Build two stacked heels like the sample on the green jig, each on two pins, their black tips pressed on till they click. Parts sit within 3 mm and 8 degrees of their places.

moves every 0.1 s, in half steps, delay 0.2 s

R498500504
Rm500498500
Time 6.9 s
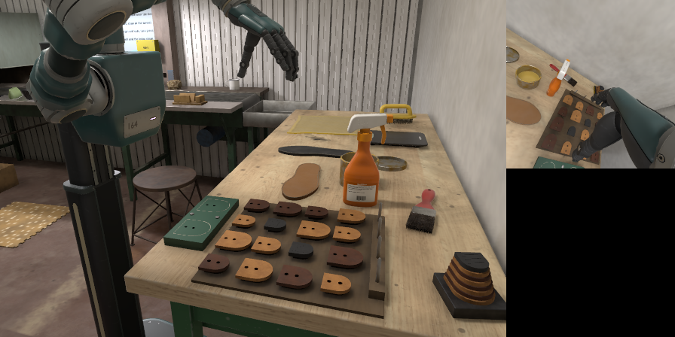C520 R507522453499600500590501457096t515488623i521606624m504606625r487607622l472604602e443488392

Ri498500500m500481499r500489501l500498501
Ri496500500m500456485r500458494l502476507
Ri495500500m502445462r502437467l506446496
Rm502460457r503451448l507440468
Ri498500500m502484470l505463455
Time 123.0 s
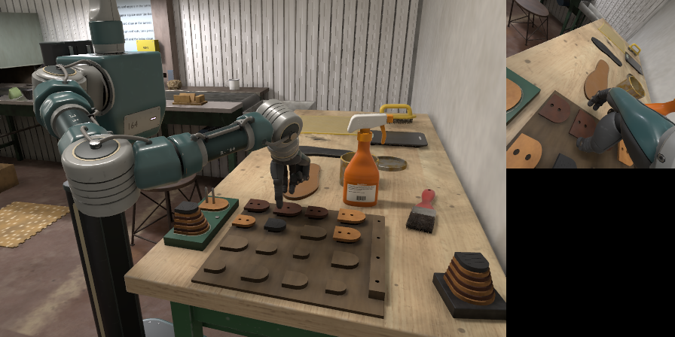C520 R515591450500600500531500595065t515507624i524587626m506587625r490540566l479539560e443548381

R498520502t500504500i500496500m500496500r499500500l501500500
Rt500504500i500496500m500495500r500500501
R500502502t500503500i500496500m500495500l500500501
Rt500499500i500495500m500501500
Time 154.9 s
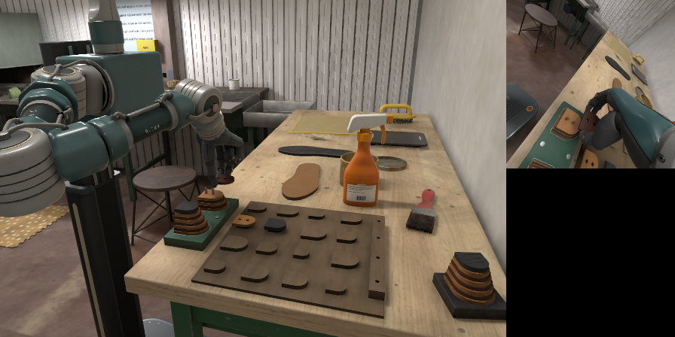C520 R476580454500600499531500595040t515519624i524574625m506574625r490541557l478541551e419542369

hold
hold
hold
R498502502500498500500
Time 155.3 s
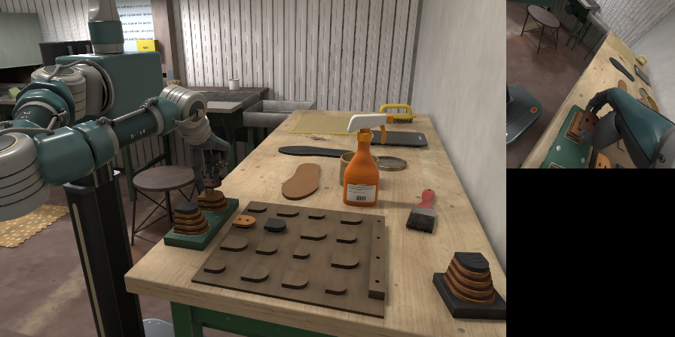C520 R471582455500600500531500595040t515519624i524574625m506574625r490543556l478542551e415543368

R498508500
R498512500
R498514502
R498516504
R500518504
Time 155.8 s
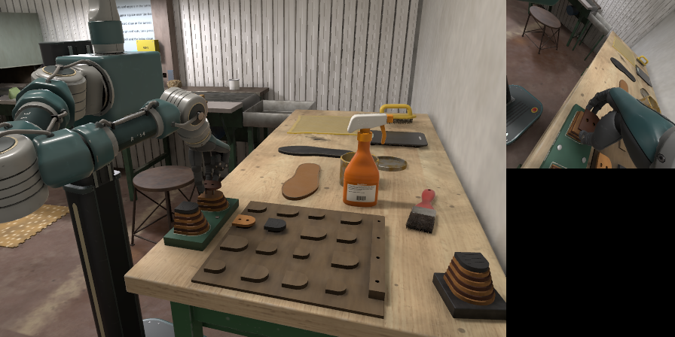C520 R470584455500600500530500595040t515519624i524574625m506574625r490543556l478542551e415544368

R500514502
hold
hold
hold
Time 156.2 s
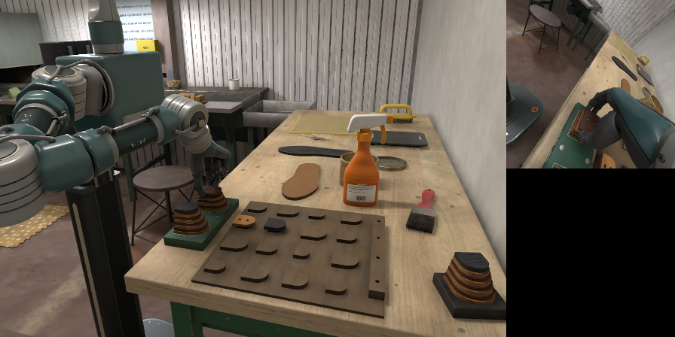C520 R470587455500600500530500595040t515519624i524574625m506574625r490543556l478542551e415545368

Rt501506499i500497499m500497499
Rt500499500i500499500m500499500
Ri500501500m500501500
Rt500499500i500502500m500502500
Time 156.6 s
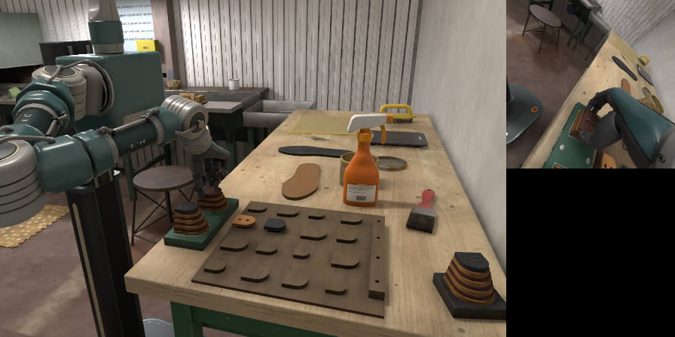C520 R470587455500600500530500595041t516518624i524575625m506574625r490543556l478542551e414545368

Rt500499500i500503500m500503500
Rt500498500i500503500m500503500
Rt500496500i500504500m500504500r500500503l500499503
Rr500499504
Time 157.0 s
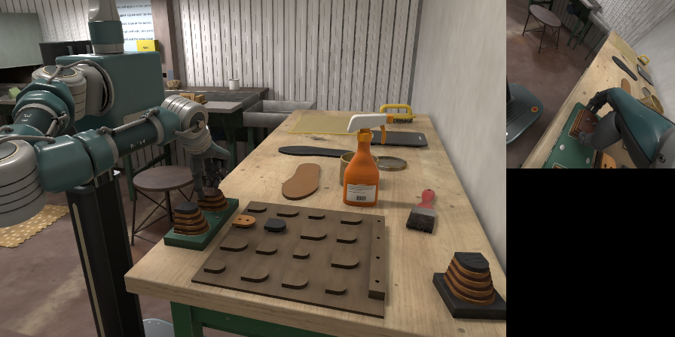C520 R470587455500600500530500595046t515516624i524577625m506577625r490543556l478542551e414545368

Rr500497505l501498506
Rr500498505l500499503
R500486502t500501500i500499500m500499500r500500504
R504464500r500501503l500500502
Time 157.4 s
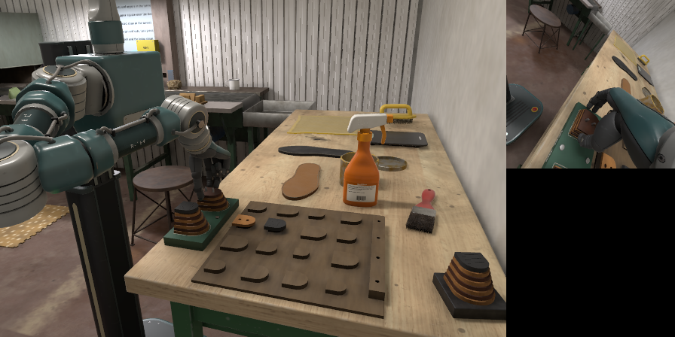C520 R470587455500600500530500595052t515513624i524580625m506580625r490541561l479540555e414545368

R523458482r500500502
R553476454r500500502
R576504433r500499501l501500502
R579528426e508506503
